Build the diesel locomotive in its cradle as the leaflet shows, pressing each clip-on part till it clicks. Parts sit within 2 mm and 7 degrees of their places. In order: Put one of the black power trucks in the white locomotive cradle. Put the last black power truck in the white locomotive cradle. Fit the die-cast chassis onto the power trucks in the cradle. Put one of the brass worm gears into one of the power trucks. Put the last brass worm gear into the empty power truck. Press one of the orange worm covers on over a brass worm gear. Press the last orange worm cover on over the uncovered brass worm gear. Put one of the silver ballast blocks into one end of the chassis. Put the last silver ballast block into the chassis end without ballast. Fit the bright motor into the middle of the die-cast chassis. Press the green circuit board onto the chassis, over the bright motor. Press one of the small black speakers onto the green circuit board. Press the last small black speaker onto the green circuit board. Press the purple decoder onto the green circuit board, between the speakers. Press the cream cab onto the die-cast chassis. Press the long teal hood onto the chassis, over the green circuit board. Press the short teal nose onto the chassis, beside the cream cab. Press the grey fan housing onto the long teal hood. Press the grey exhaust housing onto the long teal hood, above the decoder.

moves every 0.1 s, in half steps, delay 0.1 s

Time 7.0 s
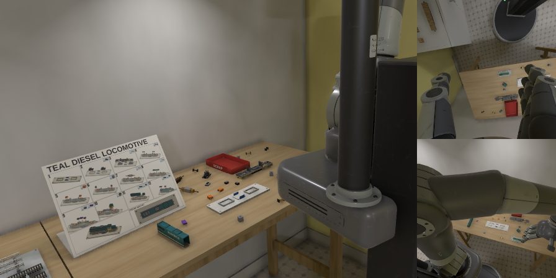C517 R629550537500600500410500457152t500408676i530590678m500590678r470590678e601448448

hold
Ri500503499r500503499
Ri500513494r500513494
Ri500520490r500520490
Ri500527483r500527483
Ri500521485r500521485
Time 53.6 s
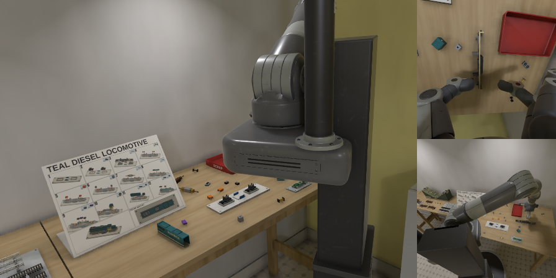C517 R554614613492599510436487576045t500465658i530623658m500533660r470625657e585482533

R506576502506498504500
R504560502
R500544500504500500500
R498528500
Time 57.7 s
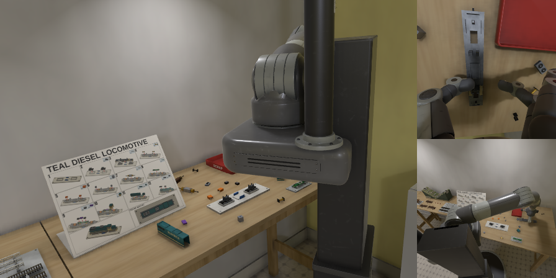C517 R554638625493599508435489576045t500465657i530623658m500533660r470625657e581508545

R500492470489500489500
R499496480490500493500
R501498490
R500500496
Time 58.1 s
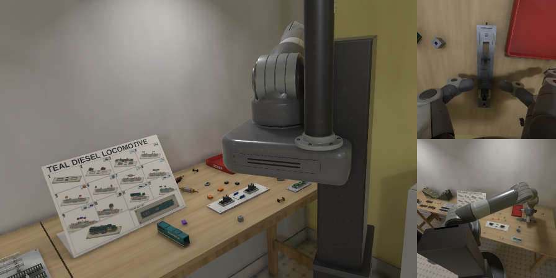C517 R554636619499600500435499576045t500465657i530623658m500533660r470625657e576504546

hold
hold
R498516498500498498500t500503500m500495500
R498530498500496498500
R498528498t500505500m500495500
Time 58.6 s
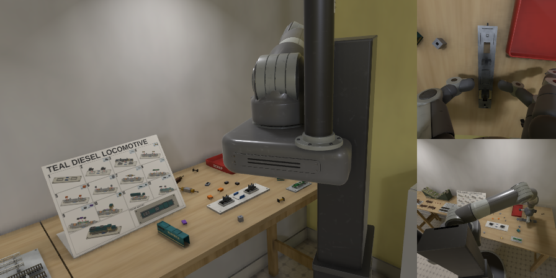C517 R554638618500600500435500576044t500465657i530623658m500532660r470625657e575505546

R500516500t500506500m500495500
R500508500m500495500
R500502500t500504500m500495500
Rt500503500m500495500
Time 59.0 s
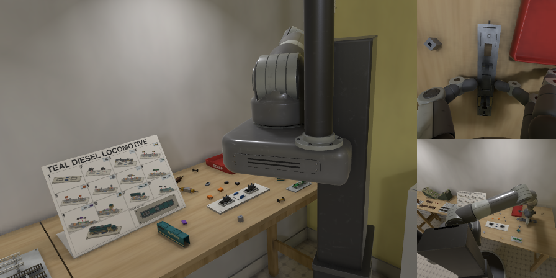C517 R554642618500600500434500575031t500471658i530623658m500525660r470625657e575508547

Rt500498500m500499500
Rt500501499i500500499m500495498r500498502
Ri500498501r500496504
Rt500503499i500498502m500494498
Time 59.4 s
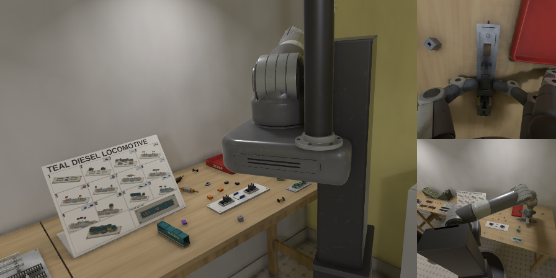C517 R554642618500600500434500575029t500471658i530621660m500523660r470624658e575508547

Rr500497503
Ri500502498
Rr500498501
hold
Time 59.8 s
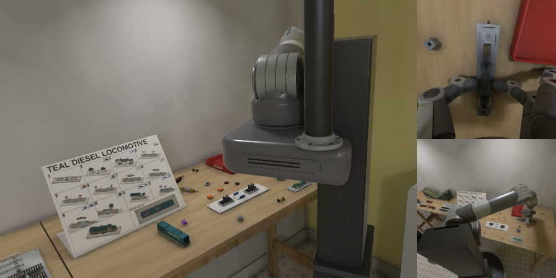C517 R554642618500600500434500575028t500471658i530618663m500523660r470619662e575508547

Ri500502498
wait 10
R500498500
hold
R500496500
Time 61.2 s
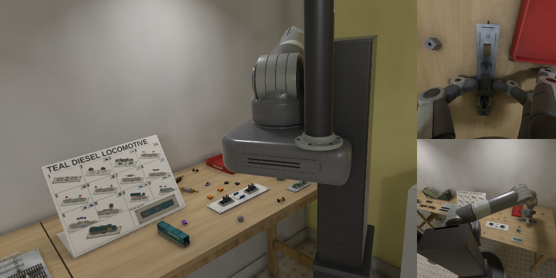C517 R554642618500600500434500575028t500471658i530614666m500522660r470614666e575508547

Rt500505498i500504497m500493498r500505496
R500494500t500506498i500503498r500504497
Rt500507497i500502498m500491496r500503498
hold
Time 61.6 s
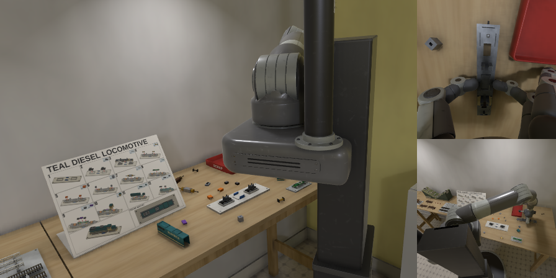C517 R554641618500600500434500575028t500472658i530617664m500523661r470615665e575507547

Rt500507497i500499501m500489495r500500499
Rt500508497i500495504m500488495r500499501
Rm500487494r500498502
Rt500509496i500498501m500486493r500495504
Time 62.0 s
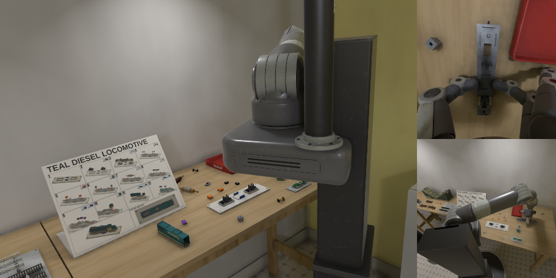C517 R554641618500600500434500575027t500472658i530614666m500523661r470616665e575507547

R500494500r500498502
R500484500t500510495i500499501m500485492r500499501e510494495
R500472496i500494504m500484492r500499500e513484493
R507462486502508504500e519464485
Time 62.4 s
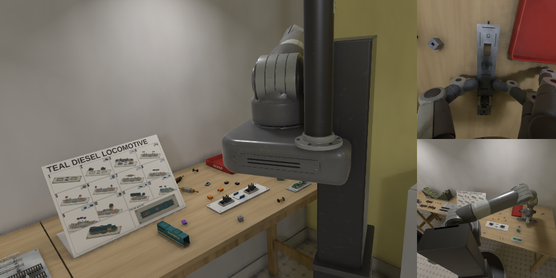C517 R554639618500600500434500575027t500472659i530613667m500522661r470612668e576506546

R508460472504514506500t500511495i500498501m500483491r500498501
R499464452504514504500t500512494i500497501m500482490r500493504
R483468433504510504500i500496502m500481490r500492505
R466474415502506502500t500513494i500494503r500492505
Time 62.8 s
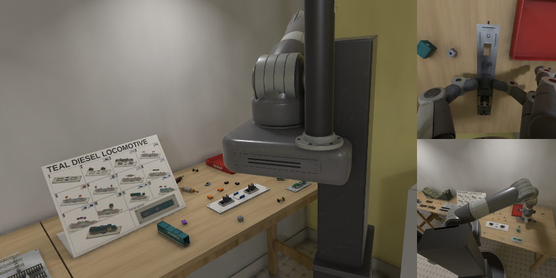C517 R554632610497600503441496580027t500472659i530606671m500522661r470607670e580496542

R452480403i500493504r500493504e488436477
R445486396e475442482
R443488396496498498500i500495502e463444485
R441490396
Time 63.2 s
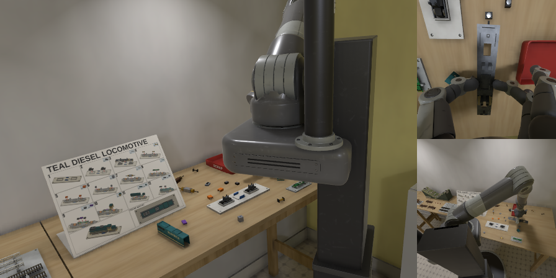C517 R543628589497600504442495581027t500472659i530599675m500522661r470599675e577481537

R441492396496498498500i500497501r500498501
R441494396
R443498396496496498500e428460493
R447504402e420472497
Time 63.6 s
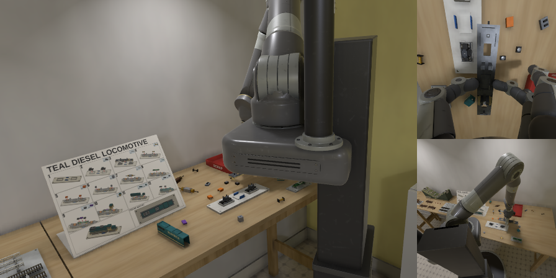C517 R530626566498600502441497581027t500472659i530596676m500522661r470598675e564469534

R450512410e408480500
R459516427498498500500e412492500
R468518444e428500501
R475518456e444508504
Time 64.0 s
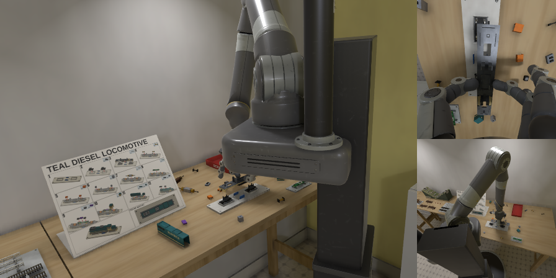C517 R520629548499600501439498579027t500472659i530595676m500522661r470598676e543464534

R482520465e469516510
R486520473500498498500e495520514
R493512483e505516510
R498502496500500500500e502504502
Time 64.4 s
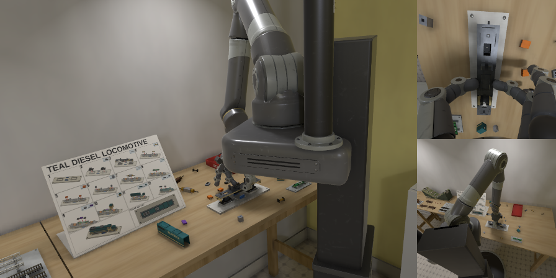C517 R517634541500600501438499579027t500472659i530595676m500522661r470598676e536467536

hold
R500500500
hold
hold
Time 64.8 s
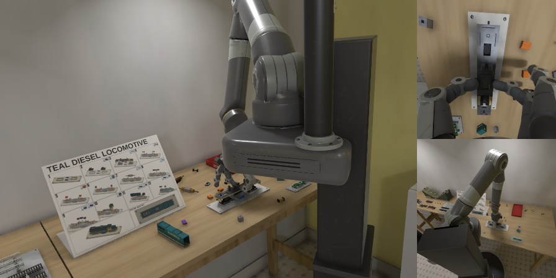C517 R516634541500600501438499579027t500472659i530595676m500522661r470598676e536468536

R500506498
R500516498502500500500
R500520500
R500518502
